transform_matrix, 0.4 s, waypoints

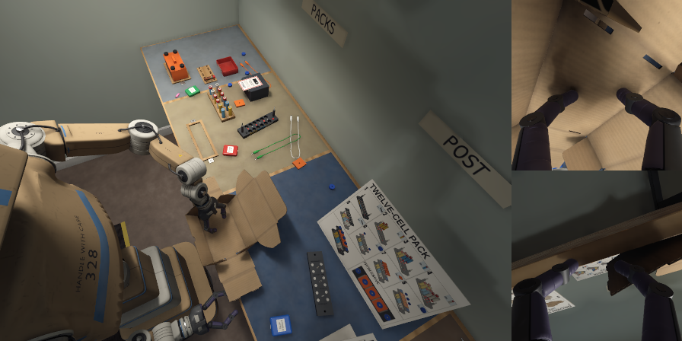R 351 -257 850, 99 -1 -16, 7 92 37, 45, tips 0 -31 146, 0 30 147. L 418 33 869, 17 -26 -95, 83 56 0, 48, tips 0 33 146, 0 -32 147. Base. Camera 382 -319 1869, 24 44 -86, 90 -43 3
right matrix: -0.145 0.070 0.987 0.351 0.380 0.925 -0.010 -0.257 -0.914 0.374 -0.161 0.850; gripper: 0.045; thumb: 0.000 -0.031 0.146; index: 0.000 0.030 0.147
left matrix: -0.531 0.829 0.175 0.418 0.786 0.559 -0.265 0.033 -0.317 -0.003 -0.948 0.869; gripper: 0.048; thumb: 0.000 0.033 0.146; index: 0.000 -0.032 0.147
base: 0.000 0.000 0.000

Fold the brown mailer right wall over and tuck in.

right matrix: -0.212 0.079 0.974 0.354 0.610 0.790 0.068 -0.249 -0.764 0.608 -0.216 0.875; gripper: 0.046; index: 0.000 0.032 0.146
left matrix: -0.528 0.832 0.171 0.416 0.792 0.555 -0.254 0.036 -0.306 0.002 -0.952 0.861; gripper: 0.053; thumb: 0.000 0.032 0.146; index: 0.000 -0.037 0.148
